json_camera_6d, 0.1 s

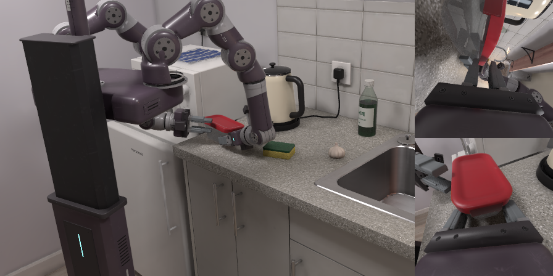R 88 -1 1766, -40 6 91, 88 -23 41, 76. L 4 -45 1753, 99 10 -12, 6 -95 -32, 25. Camera 696, -8 -92 -38
{"right": {"position": [0.088, -0.001, 1.766], "rotation": [-0.235, -0.971, -0.038, 0.885, -0.230, 0.405], "gripper": 0.076}, "left": {"position": [0.004, -0.045, 1.753], "rotation": [0.144, -0.308, 0.940, 0.057, -0.946, -0.319], "gripper": 0.025}}

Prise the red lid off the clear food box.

{"right": {"position": [0.088, 0.000, 1.766], "rotation": [-0.236, -0.971, -0.036, 0.885, -0.230, 0.406], "gripper": 0.066}, "left": {"position": [0.007, -0.046, 1.755], "rotation": [0.143, -0.308, 0.940, 0.057, -0.946, -0.319], "gripper": 0.025}}
